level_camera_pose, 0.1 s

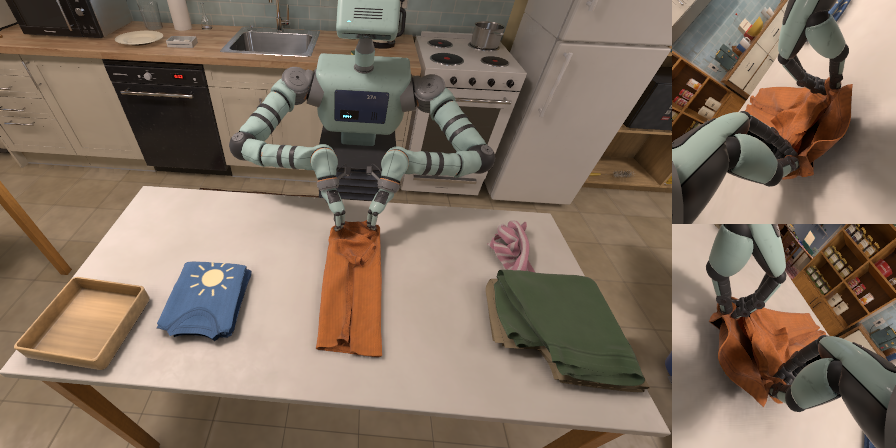R 23 739 757, 2 100 -8, 30 -9 -95, 1, tips 13 35 103, 17 49 104, 4 49 104. L 131 737 758, -4 100 -8, 41 9 91, 0, tips 15 -37 102, 18 -47 105, 5 -45 103. Base. Camera 1610, 2 70 72, 100 -2 0
R506685439502600492530491405001t500500500i500500500m500500500 L533684439496600492541509591000t500500500i500500500m500500500 B500500500

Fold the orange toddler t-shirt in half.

R506683439502600492530491405000t504528484i500480491m499491496 L533683439t502473484i499521490m499507496
